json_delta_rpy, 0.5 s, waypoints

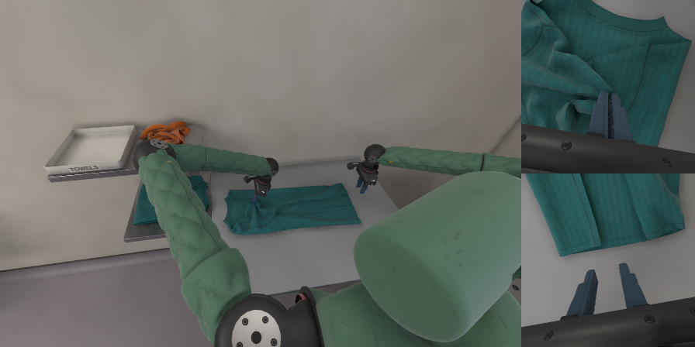R 727 -331 137, 0 0 -100, 100 0 0, 30. L 768 182 72, 0 31 -95, 100 1 0, 3. Base. Camera -29 252 966, 73 -9 -67, -11 -99 2

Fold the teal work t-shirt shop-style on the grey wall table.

{"right": {"position": {"x": 0.0, "y": -0.1, "z": -0.1}}, "left": {"position": {"x": 34.4, "y": 3.5, "z": -21.8}, "rotation": {"roll": 0.0, "pitch": -0.1, "yaw": 0.0}, "grip": 0.02}}
